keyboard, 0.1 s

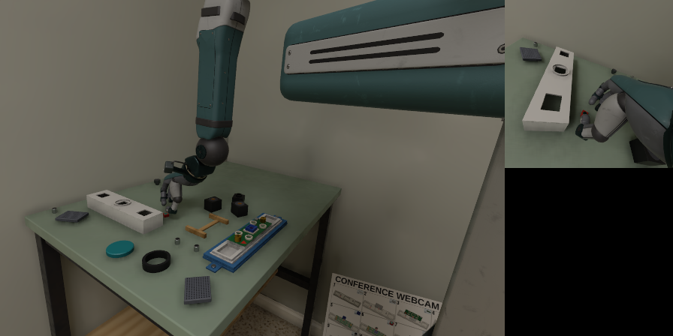R -213 313 641, -26 96 -13, -56 -4 83, 14, tips 17 26 107, 17 68 108, 6 44 74. Base. Camera 1133, 2 26 96, 100 -8 0

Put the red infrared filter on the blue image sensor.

> a1 f3 w1
